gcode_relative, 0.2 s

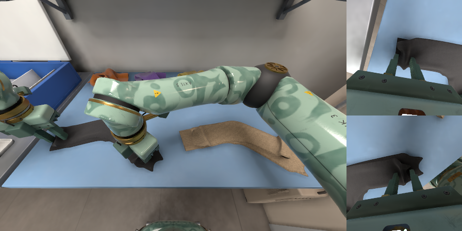R 376 92 826, 1 1 -100, -62 -79 -1, 30. L 432 389 827, 1 -1 -100, 25 -97 1, 31. Base. Head 0 50. Camera 239 0 1168, 64 0 -77, 0 -100 0

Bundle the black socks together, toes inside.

T1 G91 G1 X-3.8 Y-4.6 Z0.0 A0.0 B0.5 C0.0 S44.3
T2 G91 G1 X-1.4 Y6.4 Z0.4 A0.0 B0.5 C-0.1 S43.9
